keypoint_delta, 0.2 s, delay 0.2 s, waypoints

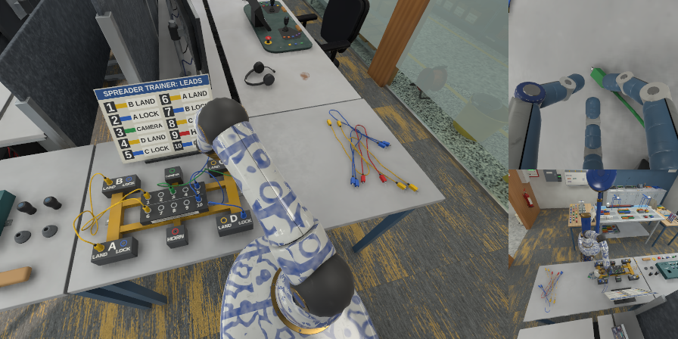R 23 741 511, 71 71 2, -71 71 -2, 24, tips 0 -20 147, 18 10 146, -17 10 147. Base. Camera 1584, 0 81 58, 100 0 0

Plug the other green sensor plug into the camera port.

R514524500497503500503497500t500499499i501499500m500500499 B500500501
